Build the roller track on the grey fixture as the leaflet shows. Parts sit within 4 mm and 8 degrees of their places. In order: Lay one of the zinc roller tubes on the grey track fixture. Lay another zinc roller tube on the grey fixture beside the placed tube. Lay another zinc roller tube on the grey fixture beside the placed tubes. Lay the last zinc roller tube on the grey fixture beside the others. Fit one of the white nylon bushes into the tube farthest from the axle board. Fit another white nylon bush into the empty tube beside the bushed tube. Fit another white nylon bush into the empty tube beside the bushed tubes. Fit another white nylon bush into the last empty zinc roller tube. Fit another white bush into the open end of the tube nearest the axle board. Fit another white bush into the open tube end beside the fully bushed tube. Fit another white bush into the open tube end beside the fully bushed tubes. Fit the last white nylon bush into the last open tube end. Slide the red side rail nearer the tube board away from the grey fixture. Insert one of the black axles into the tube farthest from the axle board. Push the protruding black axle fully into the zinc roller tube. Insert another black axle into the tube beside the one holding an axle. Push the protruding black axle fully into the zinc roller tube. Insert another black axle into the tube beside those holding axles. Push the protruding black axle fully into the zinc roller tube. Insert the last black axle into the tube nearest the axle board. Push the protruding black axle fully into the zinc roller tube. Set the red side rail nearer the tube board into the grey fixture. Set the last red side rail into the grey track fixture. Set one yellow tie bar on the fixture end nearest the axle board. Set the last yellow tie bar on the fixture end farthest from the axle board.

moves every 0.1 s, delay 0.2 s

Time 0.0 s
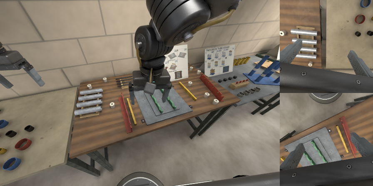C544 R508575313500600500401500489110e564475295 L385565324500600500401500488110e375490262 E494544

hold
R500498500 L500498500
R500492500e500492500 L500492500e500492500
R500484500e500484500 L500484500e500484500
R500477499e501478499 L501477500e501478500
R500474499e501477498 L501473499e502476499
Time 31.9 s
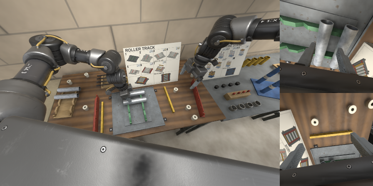C557 R570619349492600497529500404110e609522305 L476643332520598504481500598050e404560335 E510557

L444495505500502500500
L444496506
L443498506499501500500
L442500506499501501500
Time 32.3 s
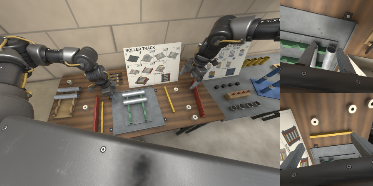C557 R570619349492600498529500404110e609522306 L452640334521598504483500599050e380556323 E510557

L442500506500501501500
L442500506500501500500
L443500506500501500500
L444500506500501500500e474492466
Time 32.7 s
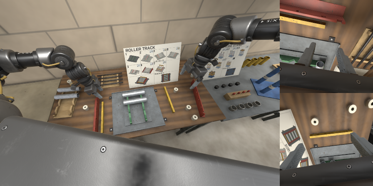C557 R570619349492600498529500404110e609522305 L428640337521598503484501599050e363555307 E510557

L443500506500501500500
L443501507501502500500
L443502506
L443504506500501501500
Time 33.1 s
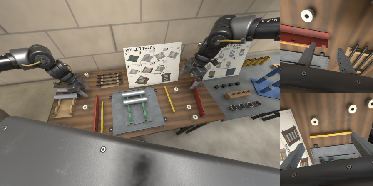C557 R570619349492600498529500404110e609522305 L404640339521598502487500599050e353552292 E510557

L444506506500501501500
L443509507
L446510506500501500500
L448511506
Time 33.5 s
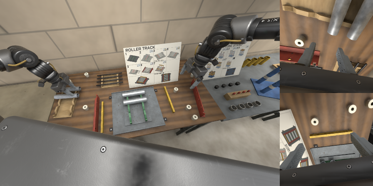C557 R570619349492600498529500404110e609522305 L381643341521598502488500599050e350553285 E510557

L460513504500501501500
L476516502
L490513501
L497506501
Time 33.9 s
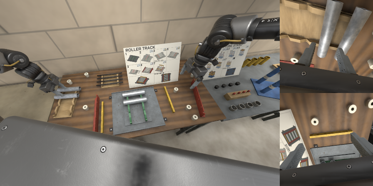C557 R570619349492600498529500404110e609522305 L364648342521598502490501599050e351554286 E510557

hold
L501500500
hold
L501502499
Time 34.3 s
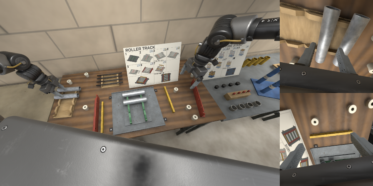C557 R570619349492600498529500404110e609522305 L362650343521598502489500599050e351555286 E510557

L502510497
L503520495e502502501
L503525496
L501523498
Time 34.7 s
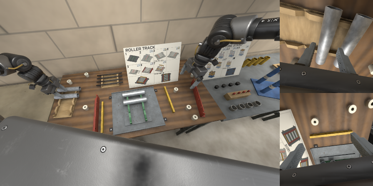C557 R570619349492600498529500404110e609522306 L363654342521598502489500599050e351556287 E510557

L500514499
L500505500
L500500500
hold
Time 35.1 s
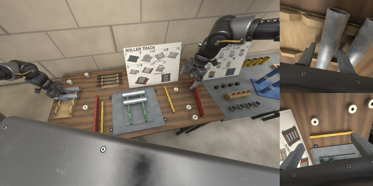C557 R570619349492600497529500404110e609522305 L364661341521598502489501599050e352558288 E510557

L500499499500499500460
L500499500500499500460
L500500500500500500460
L500500500500500500460
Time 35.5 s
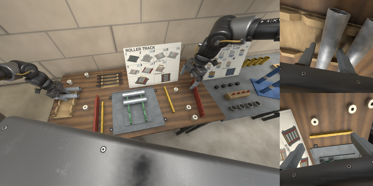C557 R570619349492600498529500404110e609522306 L363661341521598502489500599046e352558288 E510557

L501500500500500500467
hold
L501498500
L502485499
L506471499
L520467496
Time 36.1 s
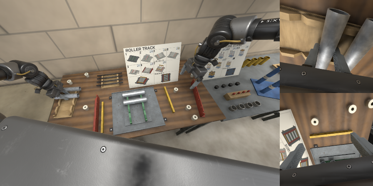C557 R570619349492600497529500404110e609522305 L364660341521598502489501599033e351557287 E510557

L536470492
L547477490500499500500
L551484489
L554488489500499499500
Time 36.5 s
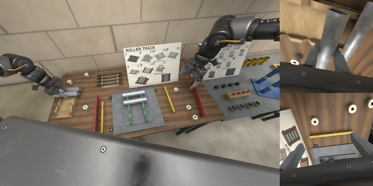C557 R570619349492600498529500404110e609522306 L374648339520598502488500599033e349554283 E510557

L554490489500499499500
L555492488e507498516
L555493488500499499500e511499523
L555495489e514501526
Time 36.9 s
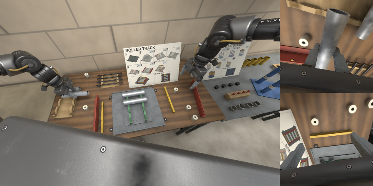C557 R570619349492600497529500404110e609522305 L396644335520598503487500599033e351554287 E510557

L555498488499499500500e518504531
L554499488499499500500e522506534
L554499488500499499500e525505535
L554498488500499499500e531504538
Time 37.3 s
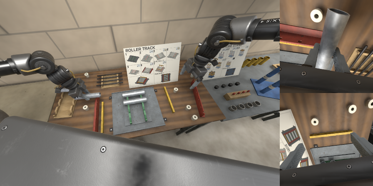C557 R570620349492600498529500404110e609522306 L419643331520598503485500599033e358555300 E510557

L554498488500499500500e536504541
L555498488500499500500
L555499488
L555500488500499499500
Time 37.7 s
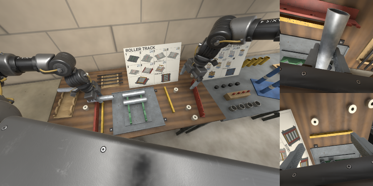C557 R570619349492600498529500404110e609522306 L442642326520598503483500599033e373557317 E510557

L554501488
L554503488500499500500e562505533
L554504488500499500500e565505528
L554505489500499500500e565507522
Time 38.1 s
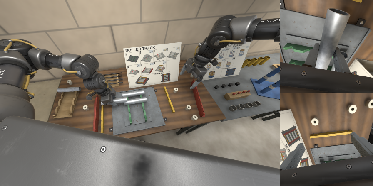C557 R570619349492600497529500404110e609522305 L464643322521598504482500598033e396560332 E510557

L553507489e562509516
L545510490500499499500e552510509
L534512492
L520515495
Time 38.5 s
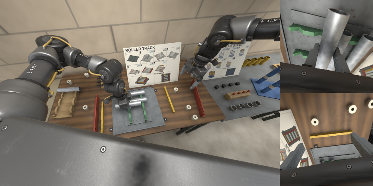C557 R570619349492600497529500404110e609522305 L486646317520598504481500598033e421564340 E510557

L509516497
L502511499500500500500
hold
hold
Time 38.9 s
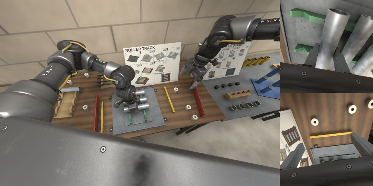C557 R570619349492600498529500404110e609522305 L494653316521598504480500598033e428570339 E510557

hold
hold
L499501500500499500500
L499504500
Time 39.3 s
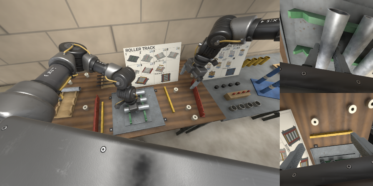C557 R570619349492600498529500404110e609522306 L494653316521598504480500598033e428570339 E510557

L499505499
L499505499500500500512
L499503499
hold
